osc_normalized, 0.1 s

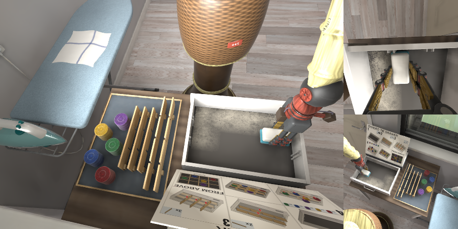R 581 28 45, 0 -1 -100, 92 -38 0, 49. Camera 773 -332 728, -49 1 -87, 22 97 -11

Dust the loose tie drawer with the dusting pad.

[-0.002, -0.006, -0.004, 0.000, 0.000, 0.000, 0.40]
